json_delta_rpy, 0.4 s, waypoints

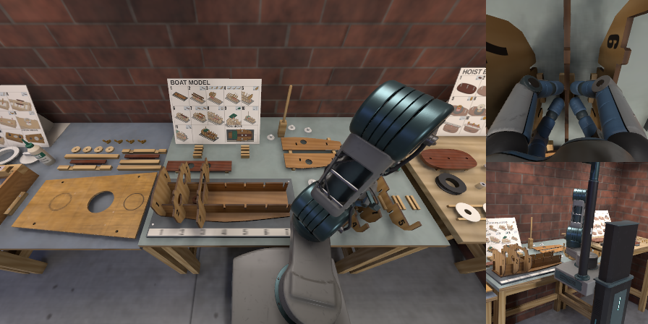R 366 -230 -4, 0 0 -100, 70 71 0, 21, tips 0 -20 157, 20 0 157, 0 20 157, -20 0 157. Base. Head 0 52. Camera 16 163 665, 62 0 -78, 0 -100 0

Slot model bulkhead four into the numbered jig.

{"arm": {"position": {"x": -0.1, "y": -0.3, "z": 0.3}, "grip": 0.06, "thumb": {"thumb_x": 0.0, "thumb_y": 5.6, "thumb_z": 0.0}, "index": {"index_x": -5.0, "index_y": 0.0, "index_z": 0.0}, "middle": {"middle_x": 0.0, "middle_y": -6.2, "middle_z": 0.0}, "ring": {"ring_x": 5.7, "ring_y": 0.0, "ring_z": 0.0}}}
